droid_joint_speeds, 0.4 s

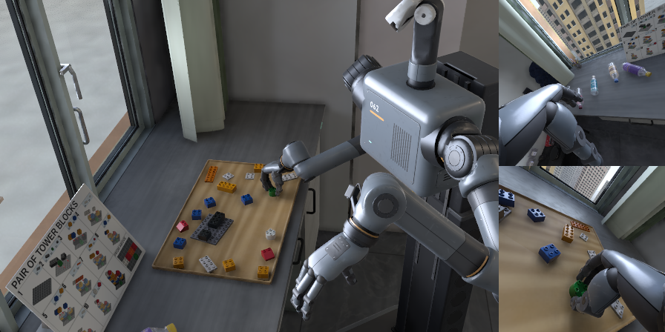R joints -44 14 2 117 -21 -63 81, 242 -473 28, 1 0 -100, 26 -97 0, 31, tips 17 22 123, 25 68 125, 6 70 124, -13 40 66. L joints 17 62 7 131 58 -97 36, 511 326 424, 0 0 -100, -100 0 0, 96, tips 17 13 122, 29 -106 123, 6 -107 125, -18 -107 121. Torso joints 736. Base. Camera 899 954 1240, -31 -76 -58, -91 42 -7

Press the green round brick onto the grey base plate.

[-0.01, 0.02, 0.00, 0.05, 0.02, -0.05, -0.01, 0.72, 0.000, -0.004, 0.000, -0.001, 0.001, -0.002, 0.000, -0.013, 0.000, 0.000, 0.000, 0.000, 0.00, 0.00, 0.00, 0.00, 0.00, 0.00, 0.00, 0.00, 0.000, 0.000, 0.000, 0.000, 0.000, 0.000, 0.000, 0.000, 0.000, 0.000, 0.000, 0.000, 0.000, 0.000, 0.000, 0.000]
